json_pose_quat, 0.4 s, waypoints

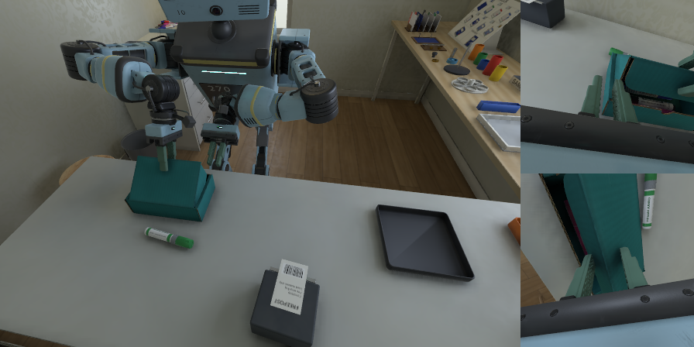R 576 -71 884, 41 0 -91, 91 0 41, 37. L 531 53 870, 93 1 -37, 1 -100 1, 16. Base. Camera 1034 291 1359, -69 -13 -71, -17 99 -2
{"right": {"position": [0.576, -0.071, 0.884], "rotation": [0.151, 0.690, 0.692, 0.147], "gripper": 0.037}, "left": {"position": [0.531, 0.053, 0.870], "rotation": [0.000, -0.826, -0.008, -0.563], "gripper": 0.016}, "base": [0.000, 0.000, 0.000]}

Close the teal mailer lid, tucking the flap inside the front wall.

{"right": {"position": [0.568, -0.071, 0.866], "rotation": [0.211, 0.675, 0.677, 0.204], "gripper": 0.036}, "left": {"position": [0.522, 0.083, 0.904], "rotation": [-0.001, -0.862, -0.009, -0.506]}}
